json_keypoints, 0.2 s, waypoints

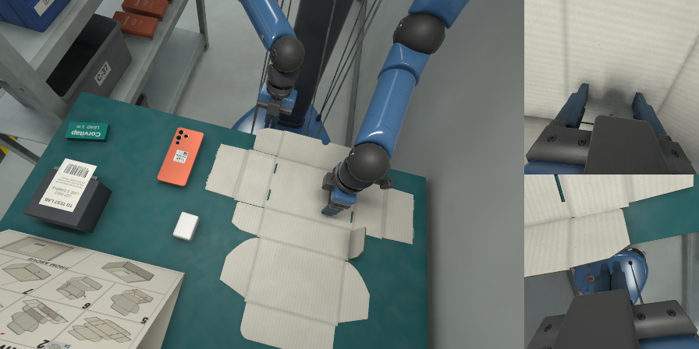R 319 -77 19, 21 -1 -98, -2 -100 0, 6. L 497 126 15, 0 0 -100, -100 2 0, 70. Base. Camera 765 -68 687, -39 0 -92, -22 97 10
{"right": {"points": [294.5, -76.2, 136.0, 319.6, -64.1, 18.6, 319.1, -90.3, 18.7]}, "left": {"points": [496.6, 125.4, 134.8, 451.4, 126.6, 14.8, 541.8, 124.7, 14.8]}, "base": [0.0, 0.0, 0.000]}

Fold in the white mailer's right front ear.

{"right": {"points": [298.7, -75.4, 136.1, 323.5, -62.3, 18.5, 323.0, -90.4, 18.7]}, "left": {"points": [495.4, 125.6, 123.5, 449.8, 126.1, 3.7, 540.2, 125.2, 3.3]}}
